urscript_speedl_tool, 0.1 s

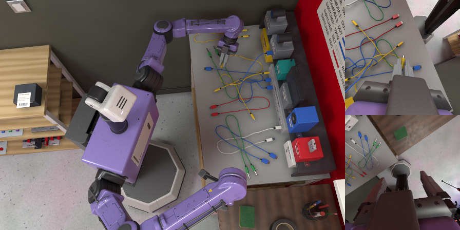R 111 1092 124, 0 100 0, -31 0 -95, 94. L 170 1392 810, -20 86 -47, -89 4 46, 10. Base. Camera 1528, -6 93 36, 100 7 0

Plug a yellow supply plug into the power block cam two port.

speedl(in_tool([0.000, 0.000, 0.000, 0.00, 0.00, 0.00]), a=5) # right
rq_move(0) # right
speedl(in_tool([-0.089, -0.080, -0.047, 0.60, -0.06, -0.92]), a=5) # left
rq_move(255) # left
set_base([0.000, 0.000, 0.00])
